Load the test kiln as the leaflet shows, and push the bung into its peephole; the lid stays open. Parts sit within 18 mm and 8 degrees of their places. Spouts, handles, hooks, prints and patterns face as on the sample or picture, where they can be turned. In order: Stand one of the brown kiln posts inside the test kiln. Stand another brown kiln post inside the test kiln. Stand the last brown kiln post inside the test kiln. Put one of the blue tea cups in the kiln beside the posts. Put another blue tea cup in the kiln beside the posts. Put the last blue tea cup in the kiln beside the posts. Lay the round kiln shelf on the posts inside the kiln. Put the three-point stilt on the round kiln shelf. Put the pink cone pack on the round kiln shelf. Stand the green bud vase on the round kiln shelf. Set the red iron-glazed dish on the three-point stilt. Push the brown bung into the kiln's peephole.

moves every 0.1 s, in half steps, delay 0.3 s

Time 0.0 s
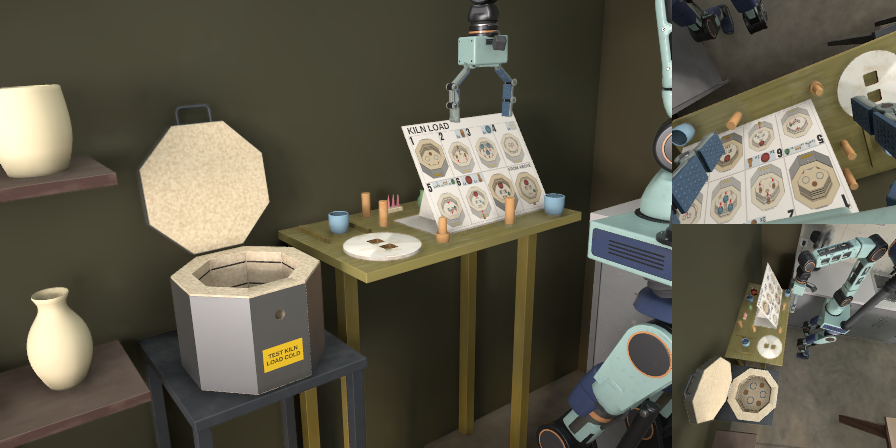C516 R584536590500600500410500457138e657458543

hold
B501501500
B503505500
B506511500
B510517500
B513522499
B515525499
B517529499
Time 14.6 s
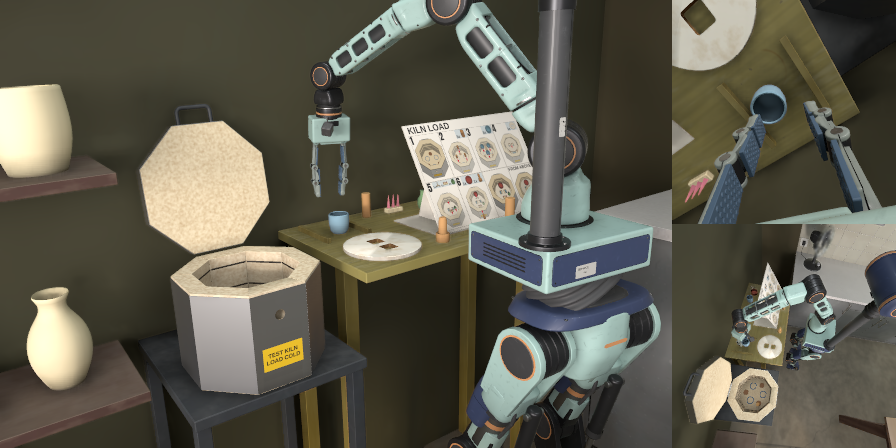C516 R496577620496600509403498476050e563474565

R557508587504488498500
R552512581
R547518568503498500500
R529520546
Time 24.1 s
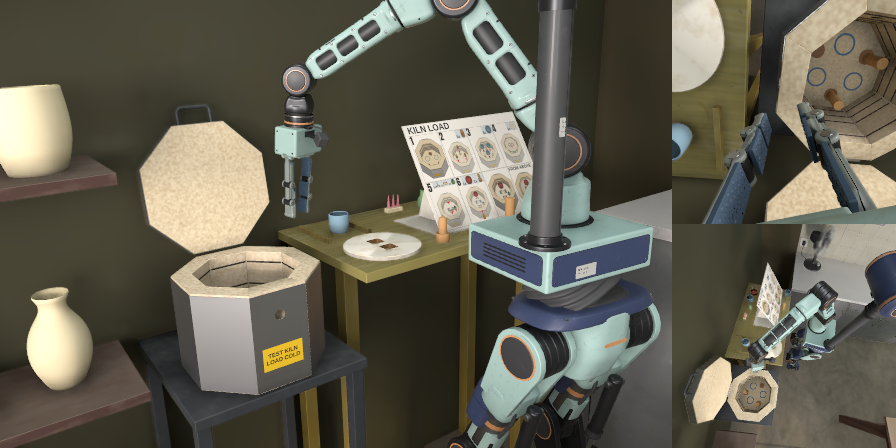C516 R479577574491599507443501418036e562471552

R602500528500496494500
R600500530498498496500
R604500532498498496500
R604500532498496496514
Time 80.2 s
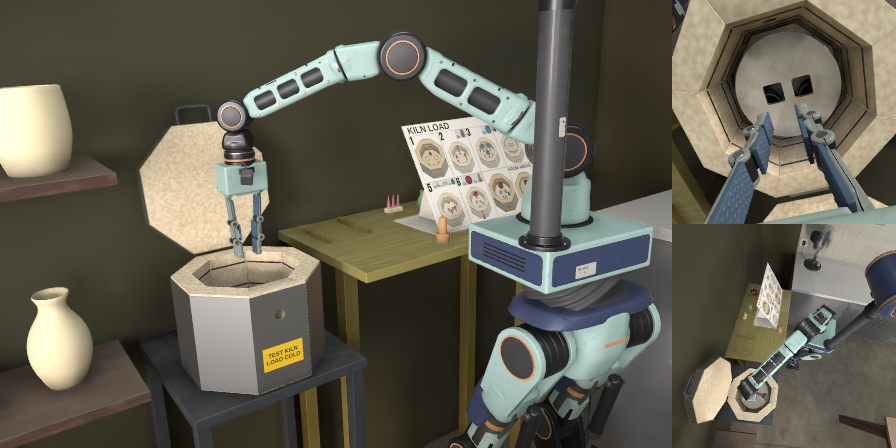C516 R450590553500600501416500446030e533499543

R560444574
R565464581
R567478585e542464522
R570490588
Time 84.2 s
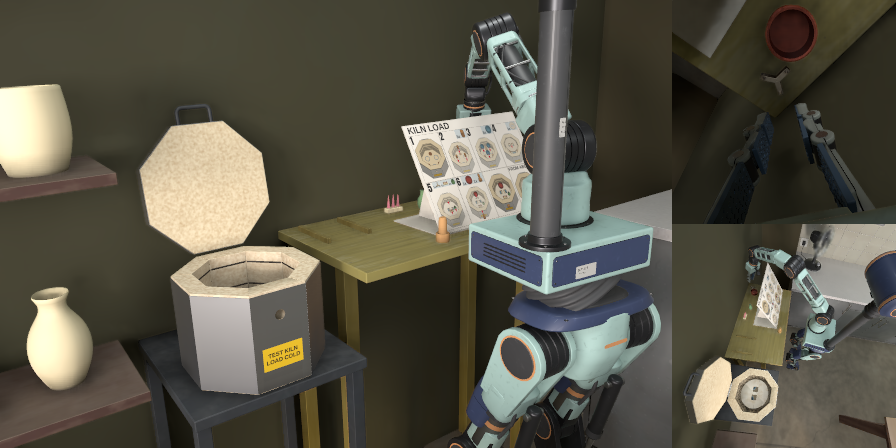C516 R605585713501596527400500502030e595492610

hold
hold
R500498500
hold
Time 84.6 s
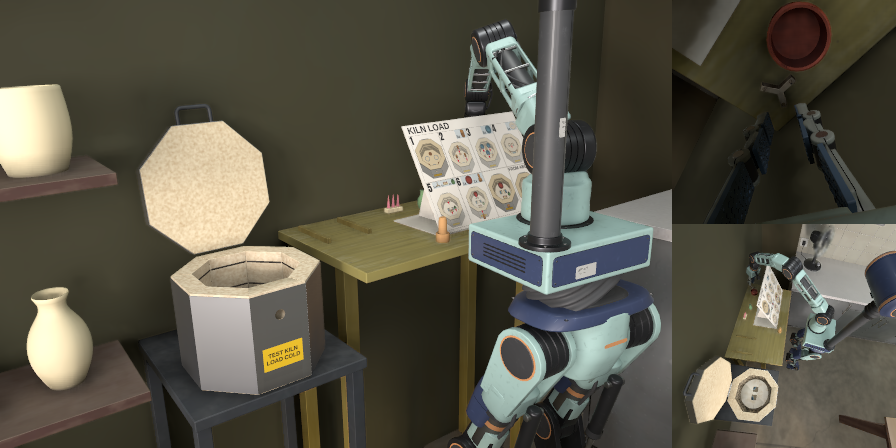C516 R606593714501596528400501502030e595495613

hold
R500508500
R500518500
R502530501
R500534503
R500530500500502500500
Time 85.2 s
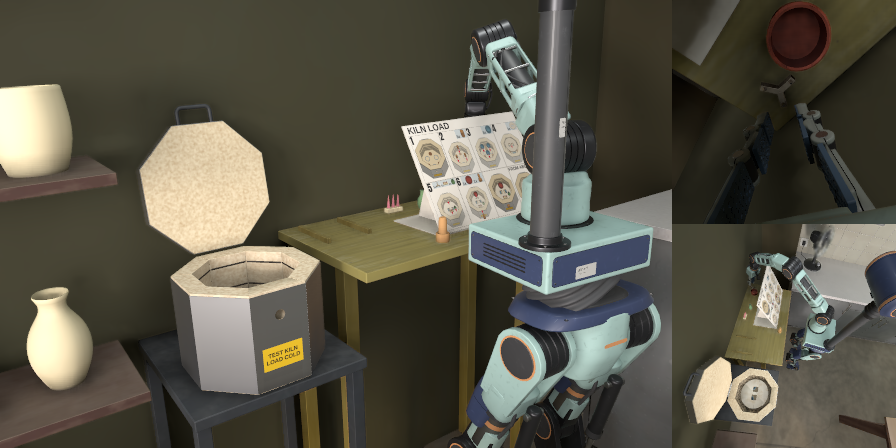C516 R606594714501596528400501502030e595496613

R500522500500502500470e490510505
R498512499
R500508500
hold
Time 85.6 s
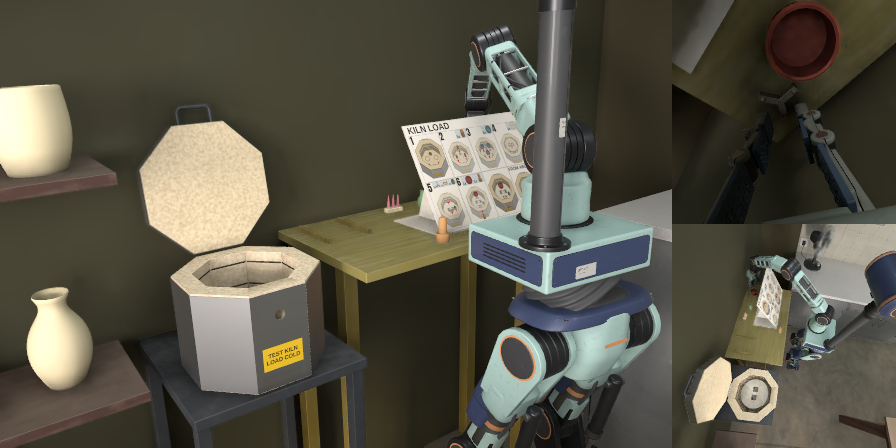C516 R606600714501596528400501502030e595498615

R500500500
hold
hold
hold
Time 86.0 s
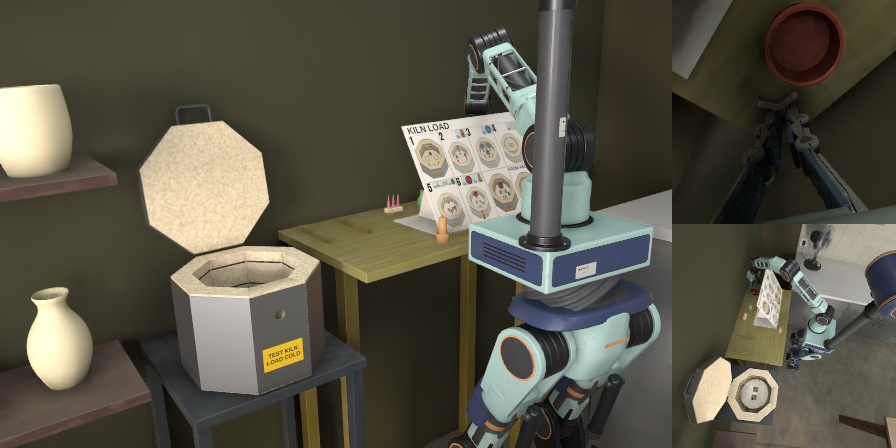C516 R606602714501596528400501502007e594499616

hold
R500488500
R500470500
R498442499
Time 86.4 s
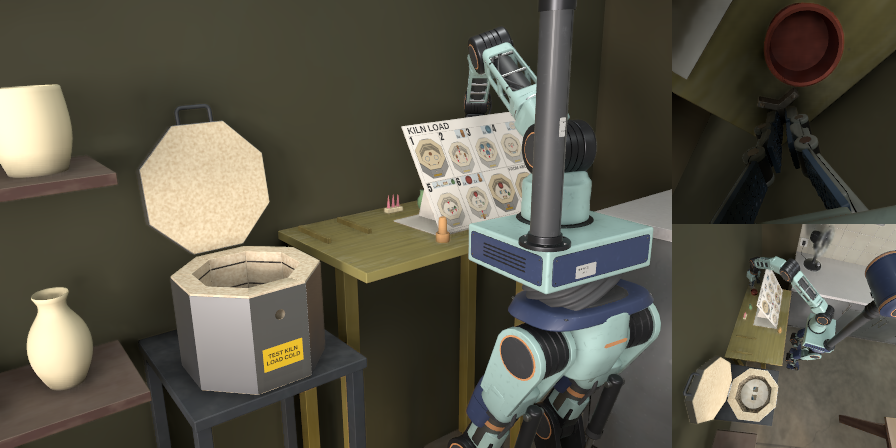C516 R606602714501596528400501502007e594499616

R495420496
R480406486
R464406475
R445422459
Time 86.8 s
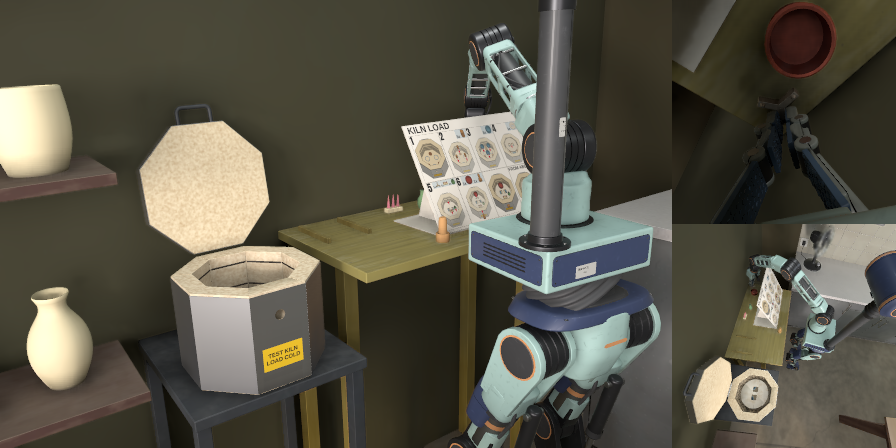C516 R605596714501596528400501502007e594496614

R430436449
R421456444
R416472442
R413486439
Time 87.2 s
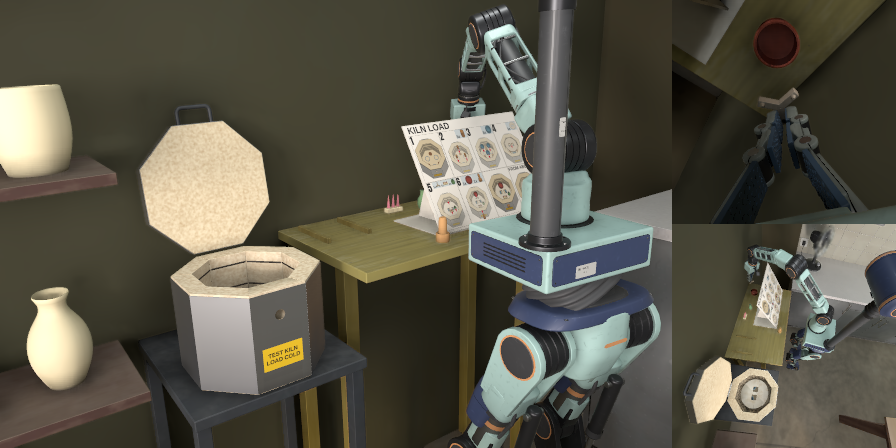C516 R598576709501596528400500503007e591486605

R411494435
R412498437
R412500436
R411500435
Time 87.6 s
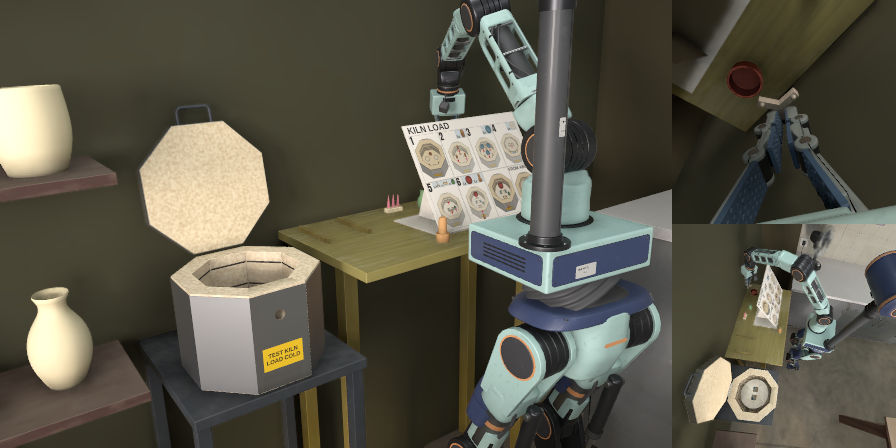C516 R580569696501596528400501503007e584478592

R411500435
R412500437e469492456
R412502434
R413500432
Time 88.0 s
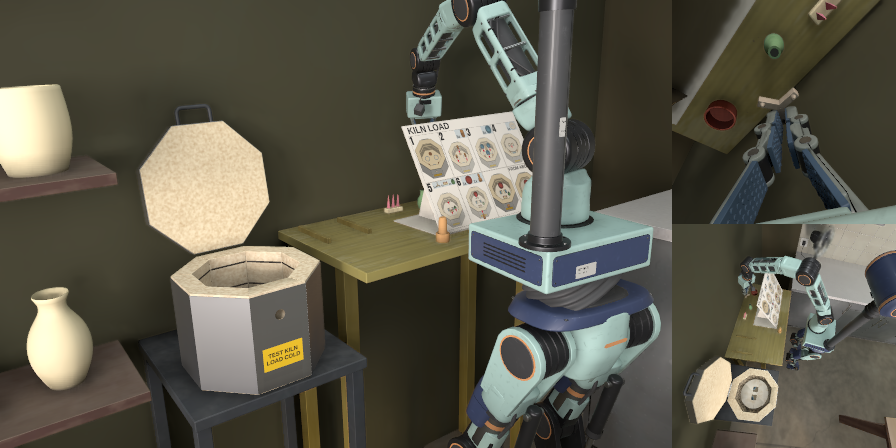C516 R561569682501596528400501503007e578473582

R416500432
R416500429
R416500429
R419500429499498502500
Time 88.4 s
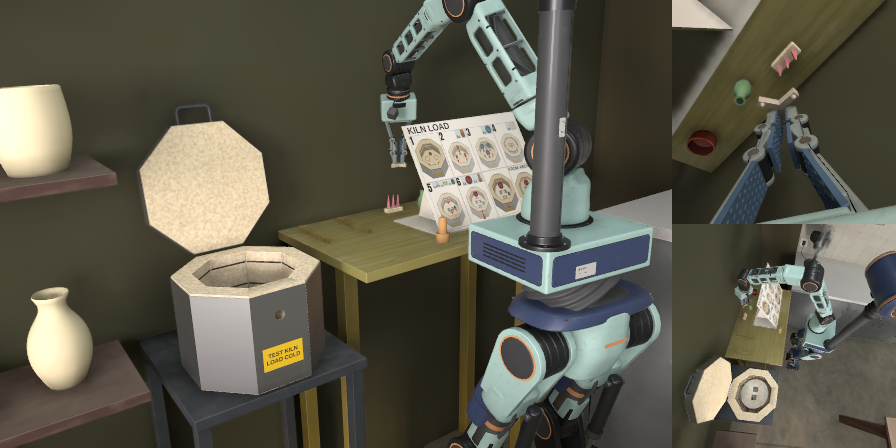C516 R541569668501596528400501503007e572471572

R418502426499496502500
R420500425500492500500
R420500425500488500500
R420500425500486500500
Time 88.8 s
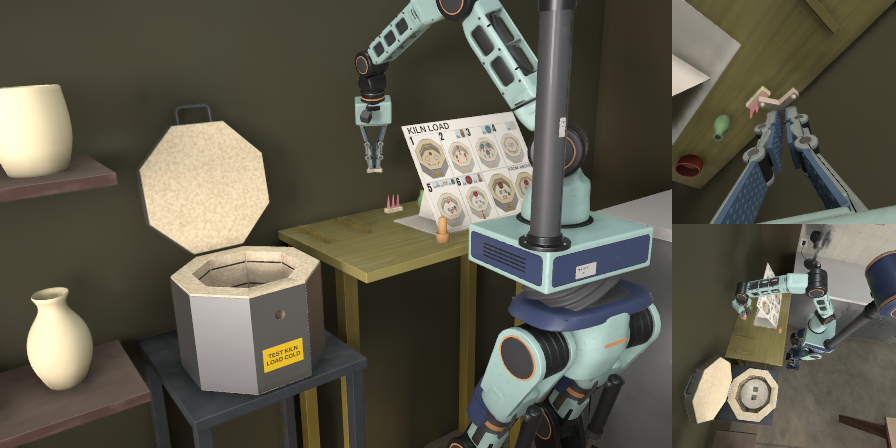C516 R523569652501596528400500503007e567471564

R421500426497484500500
R422500421497482500500
R424500423500482500500
R424500420500480500500
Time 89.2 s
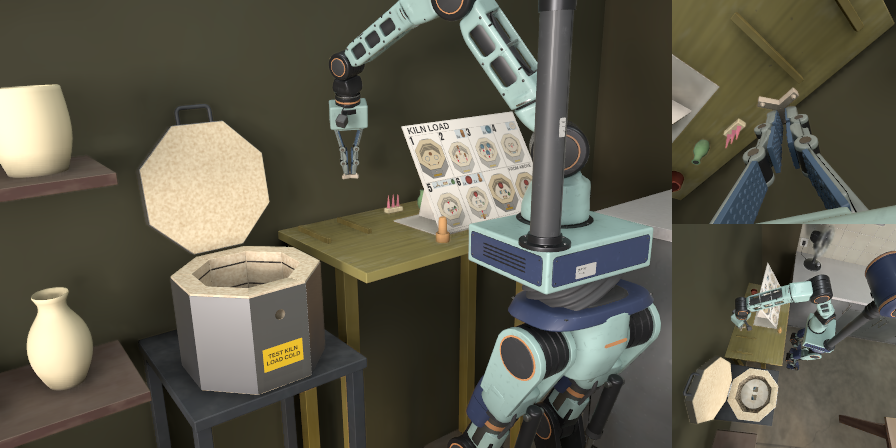C516 R506569636499596528400500495007e564471557

R425500421499478502500
R425502418499478502500e478512471
R425500418499480502500
R426500417500480500500
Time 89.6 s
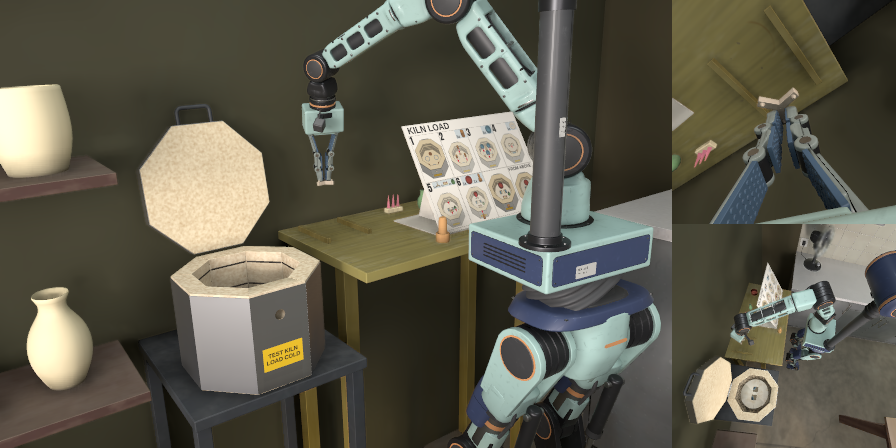C516 R489569619496596527402501481007e559473552

R428500418500480500500
R426502420499480502500
R425506418499482502500
R426514417500482500500
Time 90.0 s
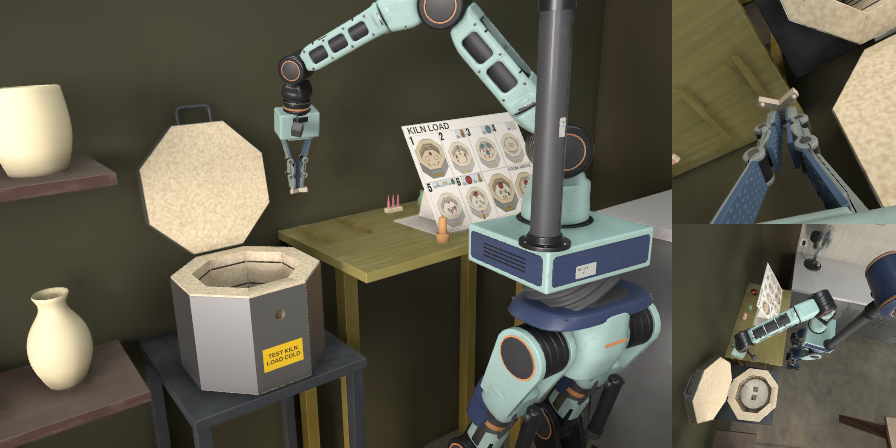C516 R472569601491596526406501466007e554476546

R431524421502484501500
R434540426500488503500
R440556434499492502500
R448576443
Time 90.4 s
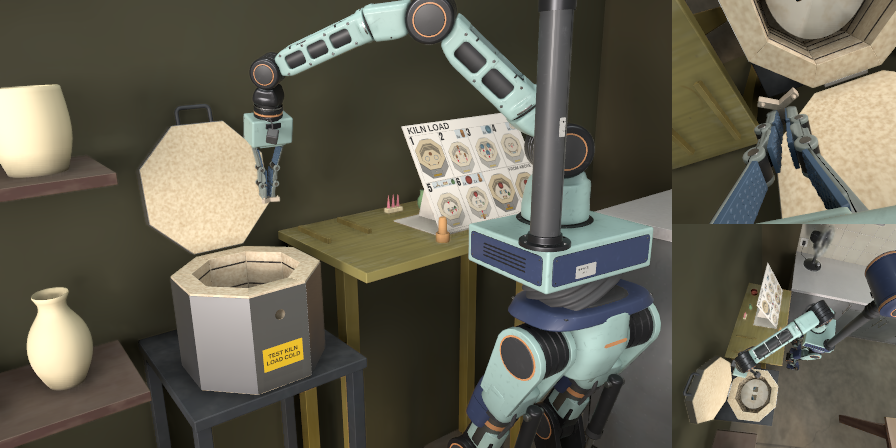C516 R456570583488596525412501453007e546483542

R461588456499498502500
R475592471
R486584486
R494564495
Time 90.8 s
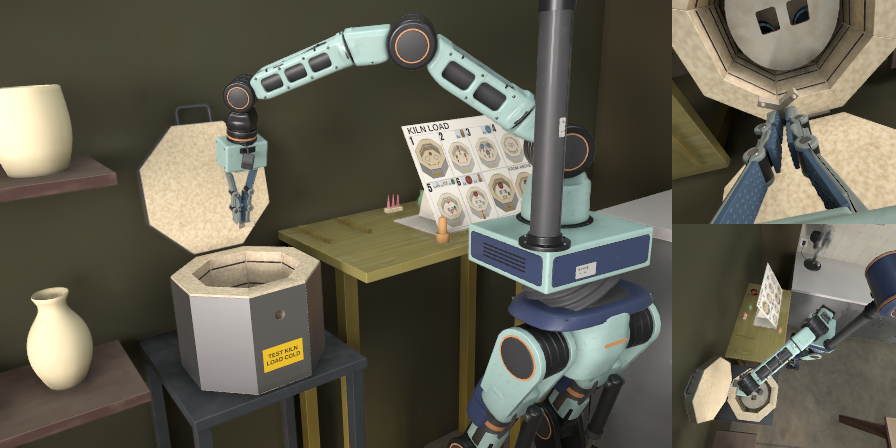C516 R443582568487596524415501447007e536495537

R498538499
R500516500
hold
R502502501
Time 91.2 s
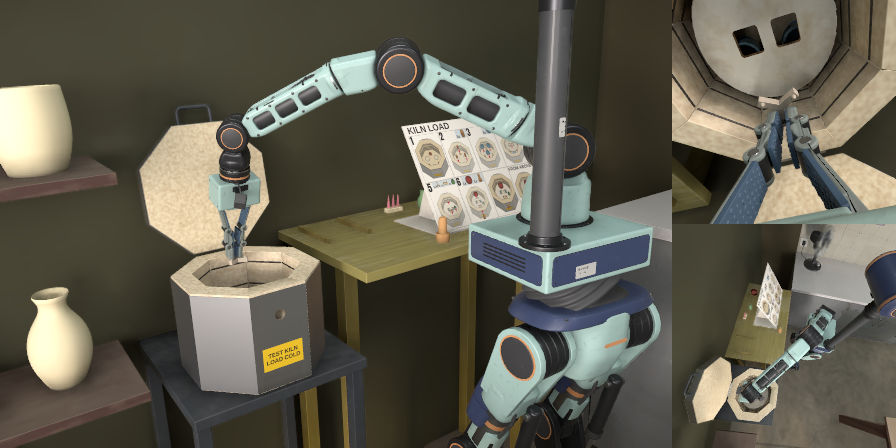C516 R439600564486596524415501447007e531504535

hold
hold
R500508500
R501520498
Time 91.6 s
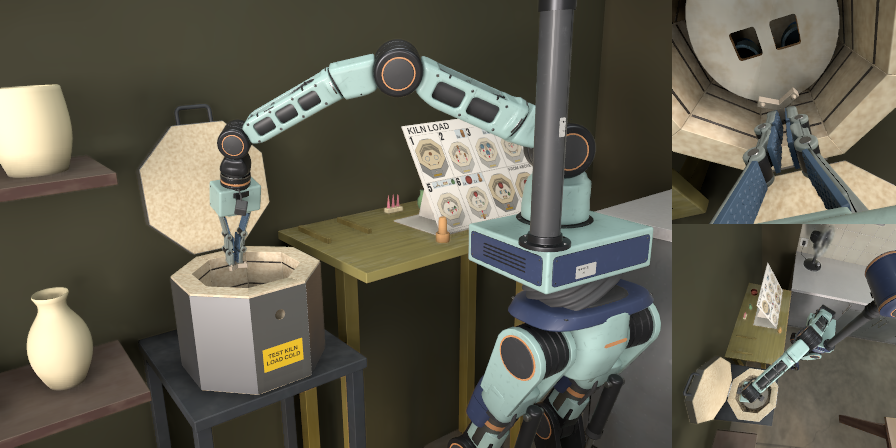C516 R439602564486596523415500447007e530505535

R501536498503500500500
R498546499
R498548499
R500544500
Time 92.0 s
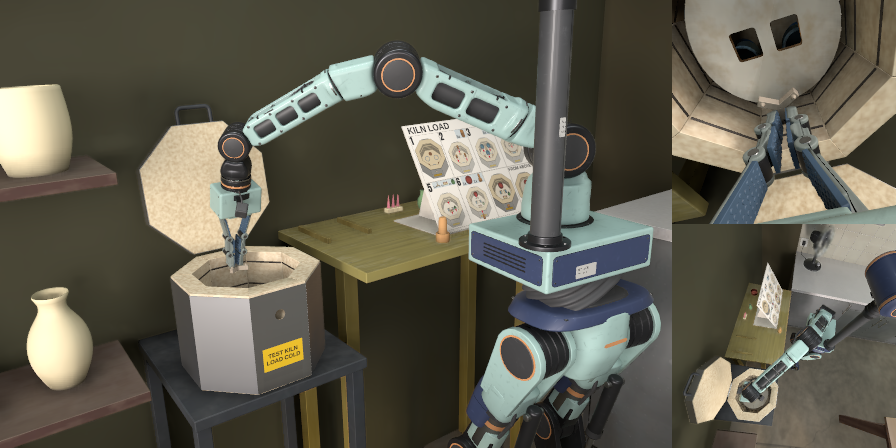C516 R439604564486596524415500447007e530506535

R500538500
R500532500
R500522500
R500514500500500500513
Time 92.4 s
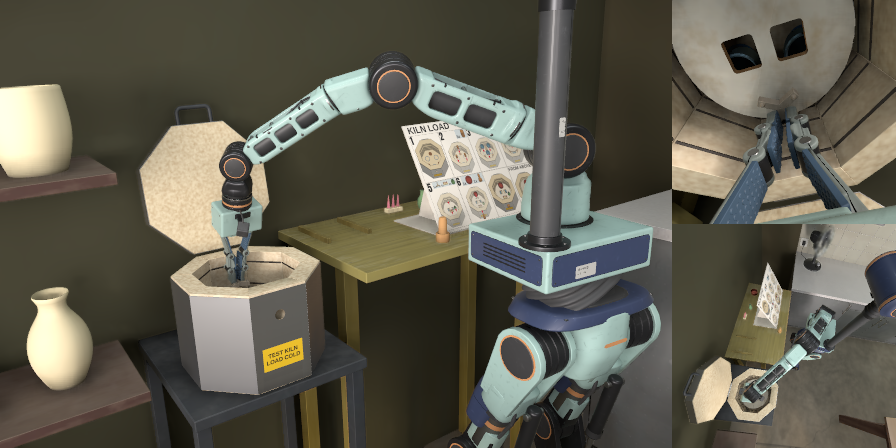C516 R439614564486596525415501447007e527511534

R500506500
hold
hold
hold
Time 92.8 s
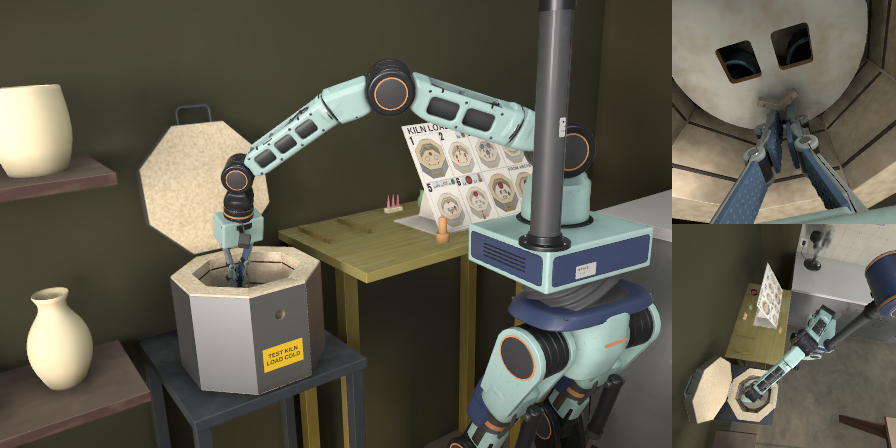C516 R439620564486596525415501447007e526513535

hold
R500488500
R500472500
R500446500
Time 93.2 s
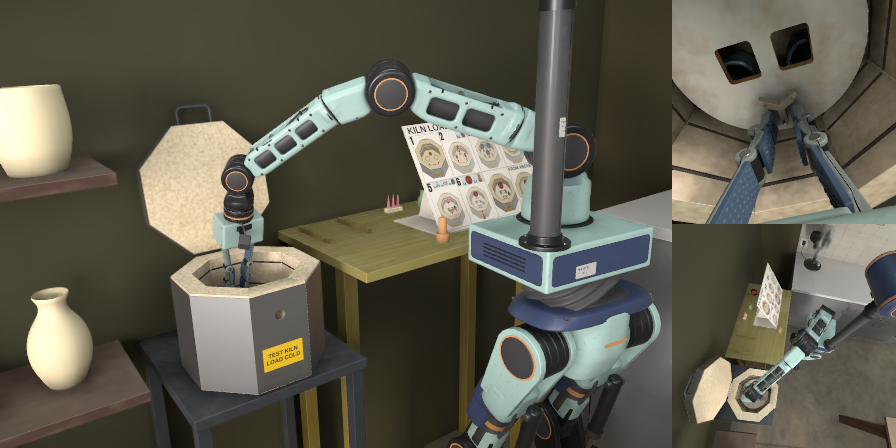C516 R439620564486596525415501447020e526513535

R502424501498500499500
R505408507
R514402514497500497500
R528406529
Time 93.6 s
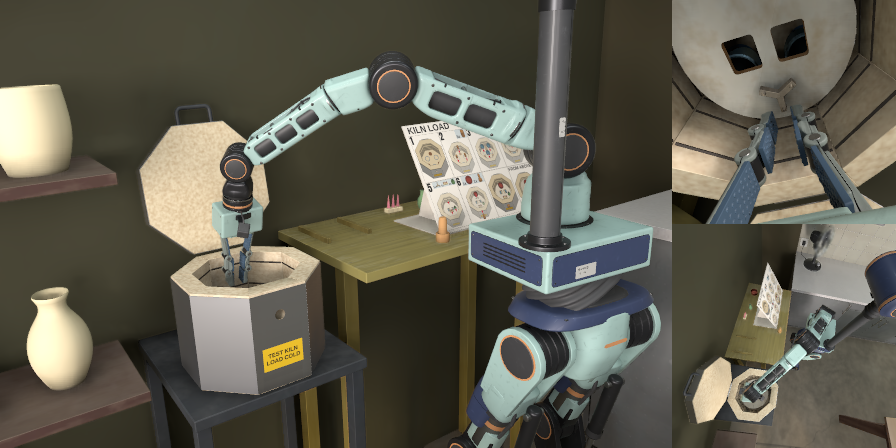C516 R439611564486596525415501447020e528510535

R538416545497500497500
R550432558497502497500
R560448566495502496500
R566466571495500496500e539454528
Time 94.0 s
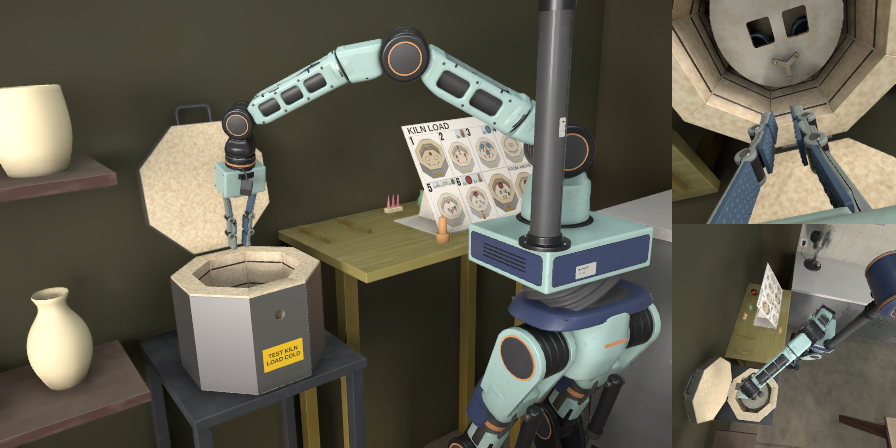C516 R443591569487596523415501447020e534498537

R568476578495500496500
R569488579
R569496576495502496500
R572498579495502496500
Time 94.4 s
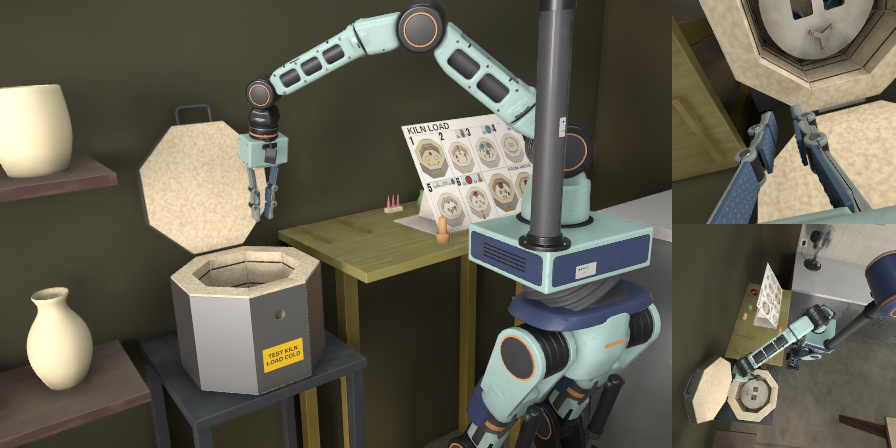C516 R457581583488597519415500447020e543486544

R569498579495500496500
R570500578495500496500
R570500578495500496500
R572500579495500496500
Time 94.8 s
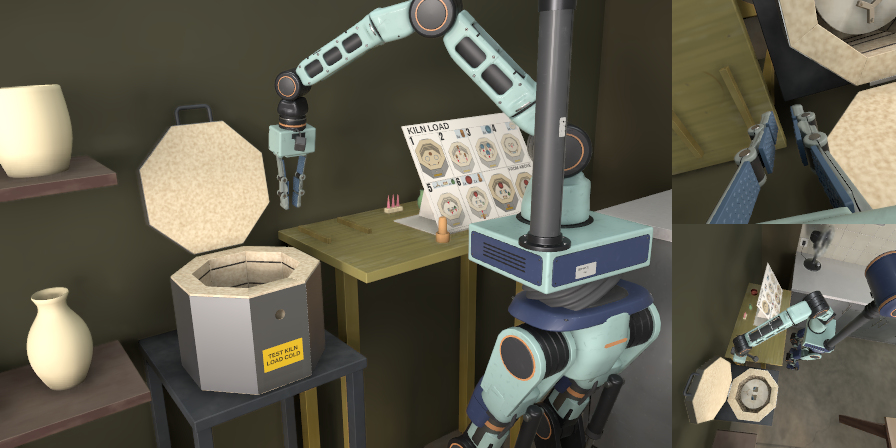C516 R472579601490598516415500448020e551479552

R571500581495502496500
R572502579495502496500
R569500576495500496500
R573498577
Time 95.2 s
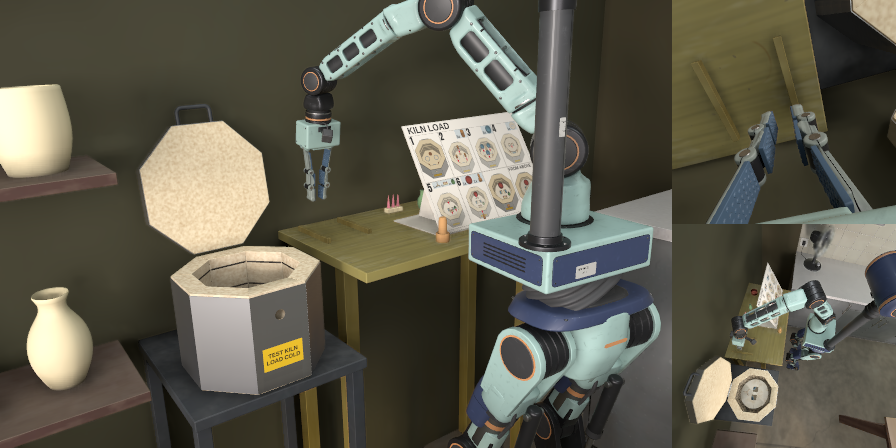C516 R488579618493599512415500448020e557476560

R573500578497500497540
R572500576495502496540
R572500576495502496540
R575500576498500496540
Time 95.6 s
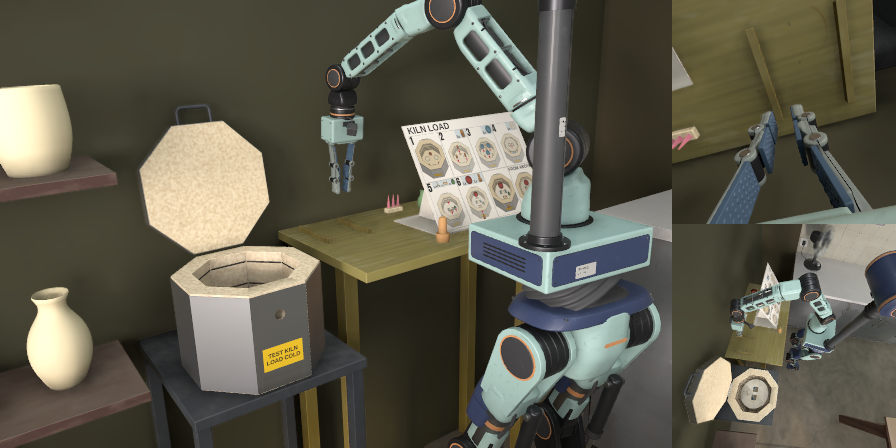C516 R504579635495599509415500448020e563476569

R576500572498500499536e514510533
R580500570498500499500e517508533
R582504564497500497500
R573520553
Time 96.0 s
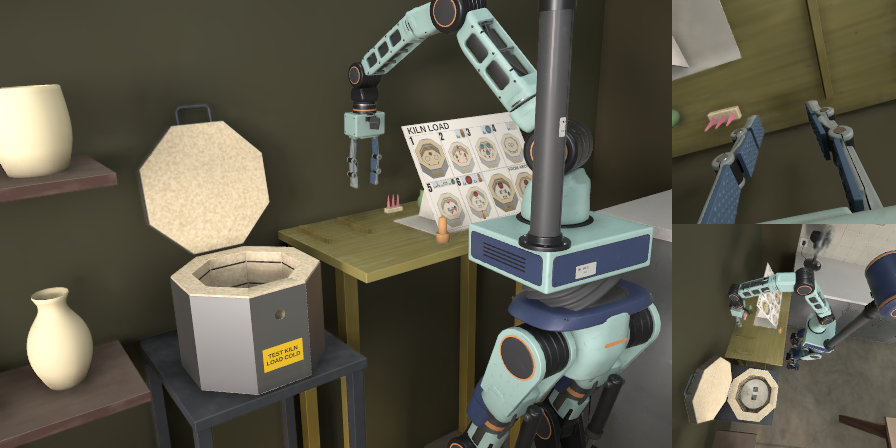C516 R520579651497600506414501448061e567477578

R556534539
R533534523
R515530507
R502518501
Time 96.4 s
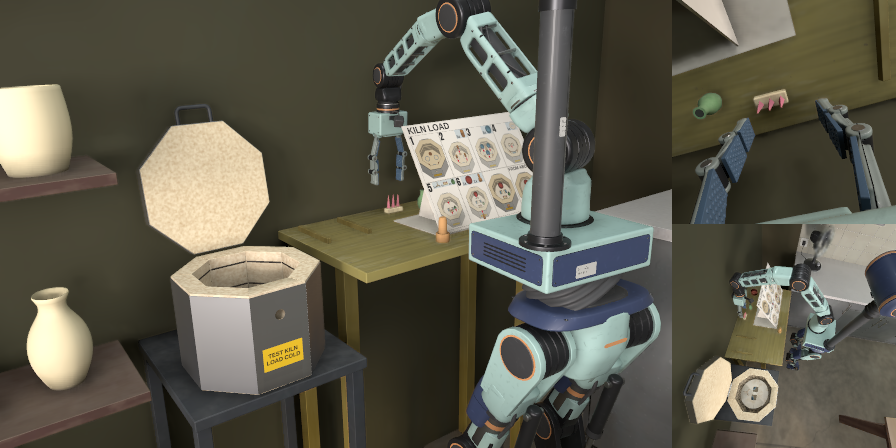C516 R536582664498600504414500448076e571479586

hold
hold
hold
R500510500
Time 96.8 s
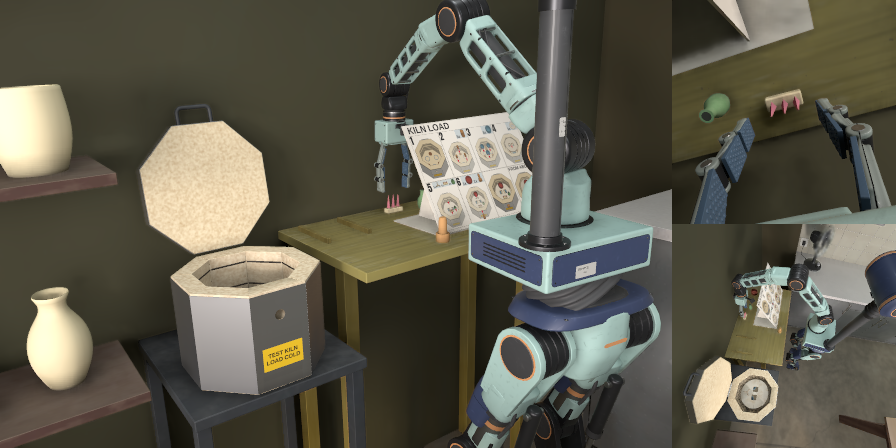C516 R539587666498600504414500448076e572481589

R500522500500502500500
R500536500
R498542499
R498544499
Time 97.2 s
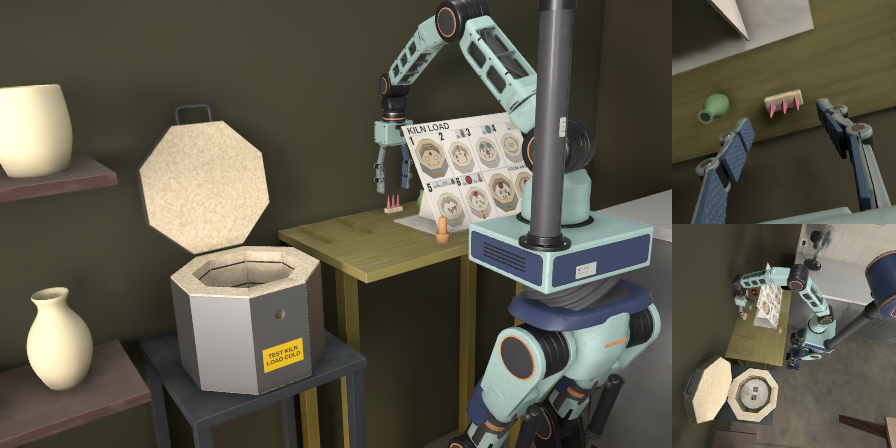C516 R539589666498600504414500448076e571482590

R500542500
R502534501
R500524500500500500460
R500514500501500498460
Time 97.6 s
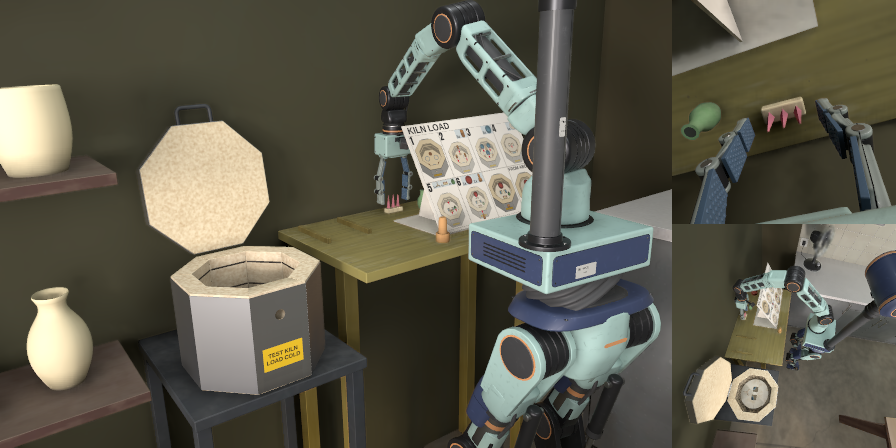C516 R539598666498600504414500449076e570484592

R500508500501500498460
R500502500500500500460
R500500500500500500460
R500500500500500500490
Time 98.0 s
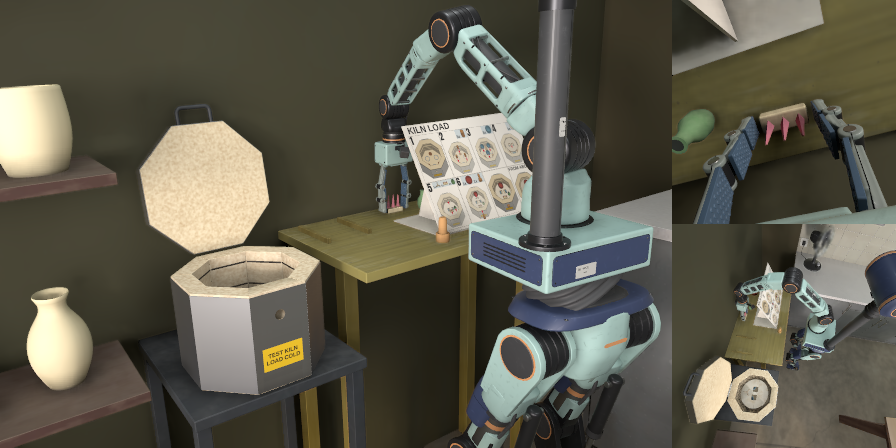C516 R539602666499600504414501449060e568487594

R500500500500500500490
R500500500500500500490
hold
hold
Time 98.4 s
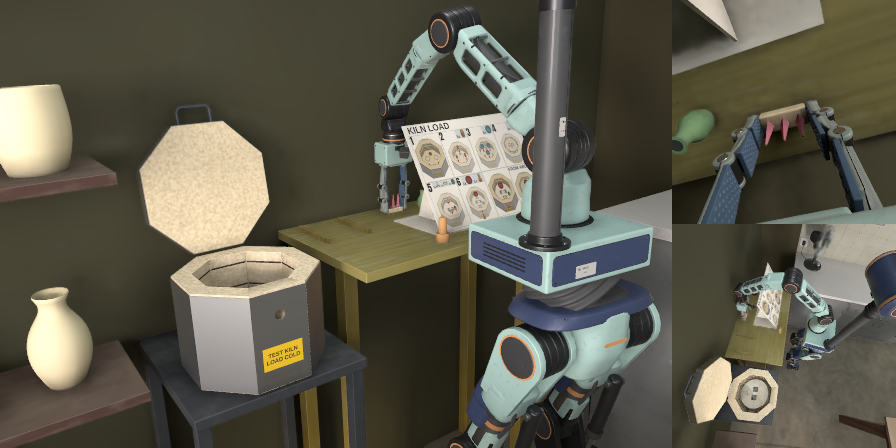C516 R539603666499600504414501449053e568487594

R500486500
R495474496
R479468475
R458468451
R440476428500500500500
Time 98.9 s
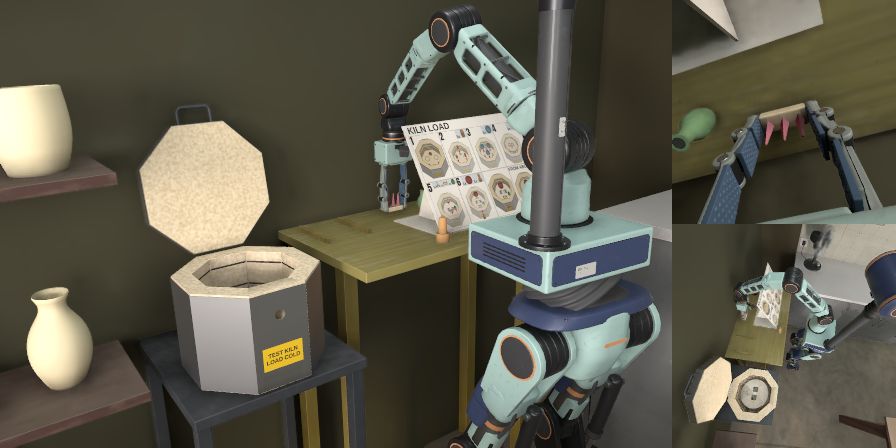C516 R539601666499600505414501449052e568486593

R432486419
R428494415
R429496417
R429498414
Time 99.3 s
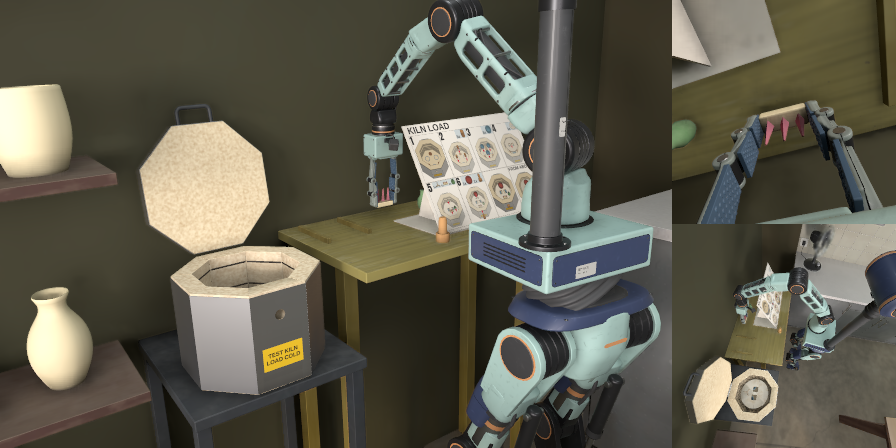C516 R529595654498600505414501449052e567482586

R430500415500498500500
R429500414
R430500409
R434500411
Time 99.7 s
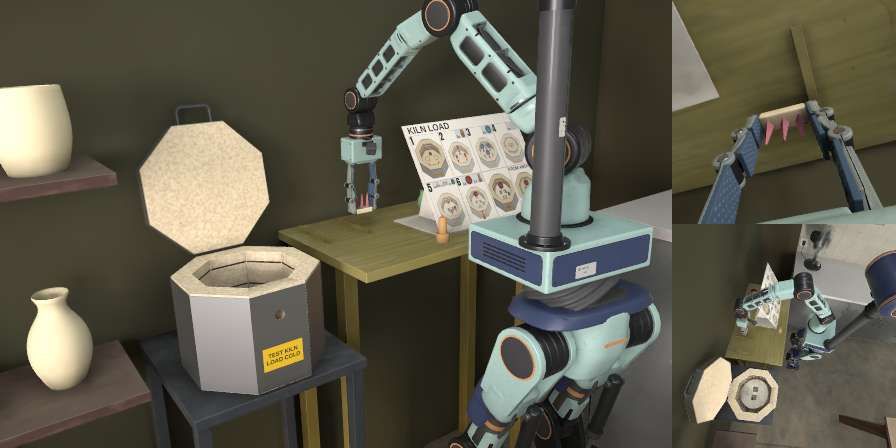C516 R513594636499600505414501449052e562479576

R434502408497498500500e473504454
R437502410e475506455
R440500410
R441498406
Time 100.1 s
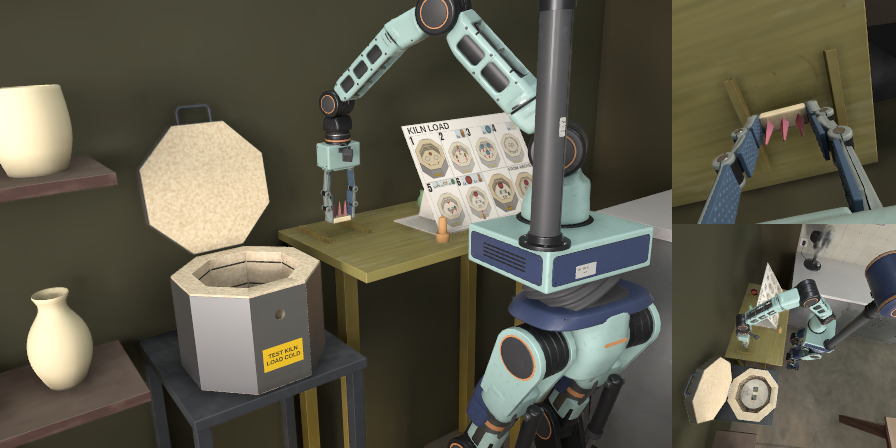C516 R498594616499600505414501448052e557478566

R444500405
R445502401
R446500402500498500500
R449500399
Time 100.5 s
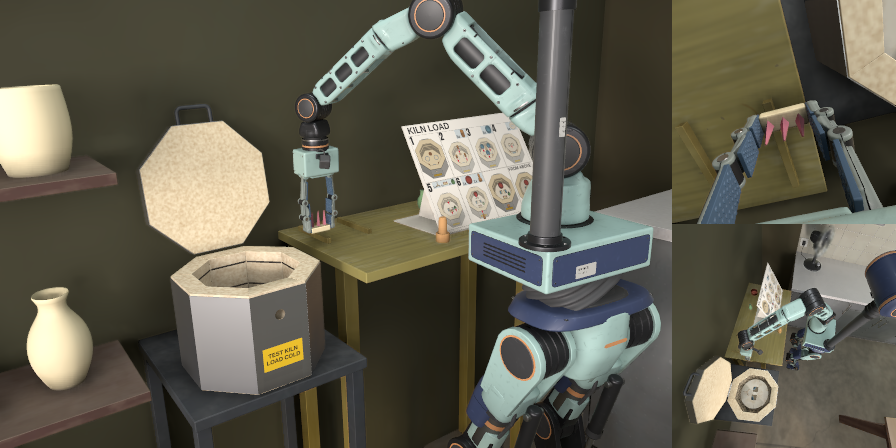C516 R485594596499600504415501448052e552480557

R449500399
R450502398
R452504399
R453508400
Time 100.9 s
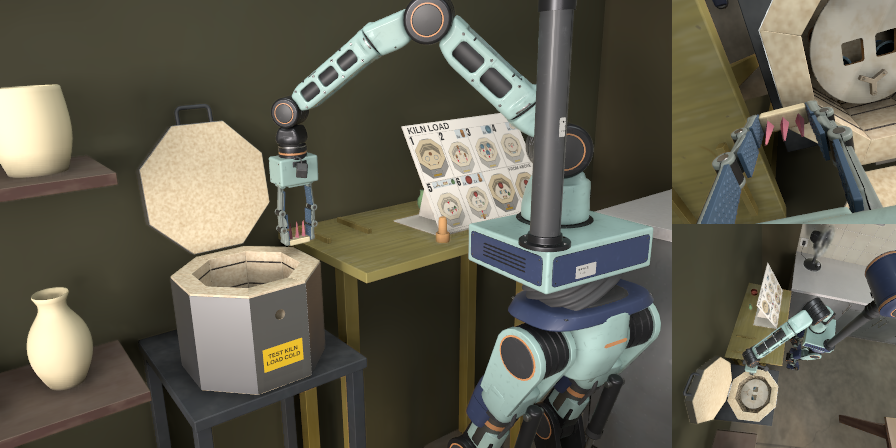C516 R473595574499600505415502447052e547482547

R455512402
R457520409
R462528421
R474530450499498502500
